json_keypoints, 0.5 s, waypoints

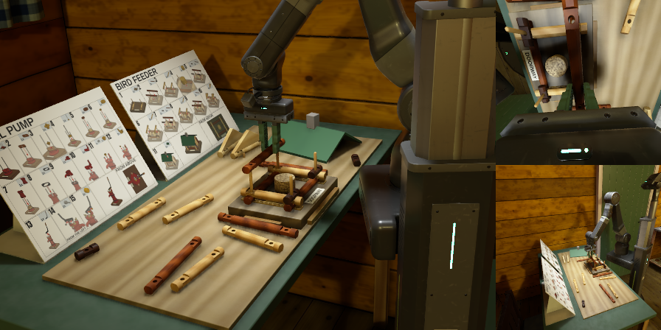R 207 340 134, -1 0 -100, 38 92 0, 19. Base. Camera -1163 256 669, 92 10 -39, 8 -100 -6
{"arm": {"points": [207.8, 340.2, 254.0, 199.6, 322.2, 134.0, 214.6, 358.4, 134.0]}, "base": [0.0, 0.0, 0.000]}

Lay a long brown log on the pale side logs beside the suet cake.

{"arm": {"points": [206.9, 340.7, 210.0, 200.0, 323.7, 90.0, 214.1, 356.8, 90.0]}, "base": [-0.1, 0.0, 0.000]}
